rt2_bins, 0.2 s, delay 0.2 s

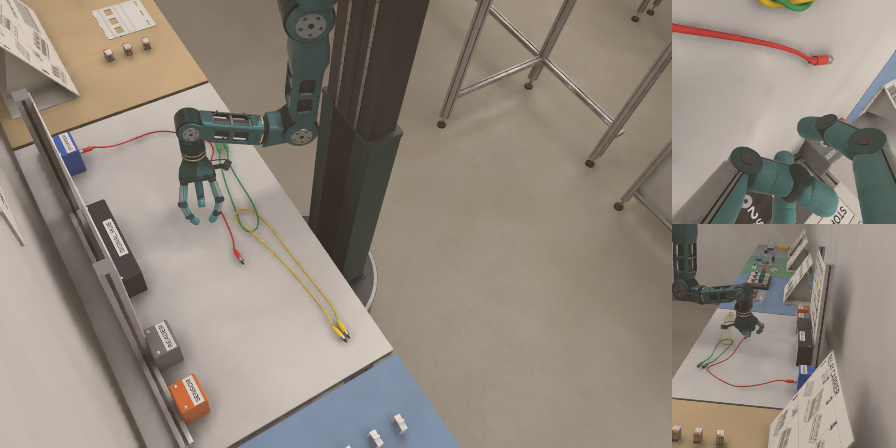R 364 30 927, 24 71 -67, 22 63 74, 32, tips 0 30 106, 19 11 153, -19 11 153. Base. Camera 649 864 2256, -36 -41 -84, -84 53 10

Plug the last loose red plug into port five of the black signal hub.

0 118 159 125 127 128 154 200 128 128 128 128 128 128 128 128 128 128 128 128
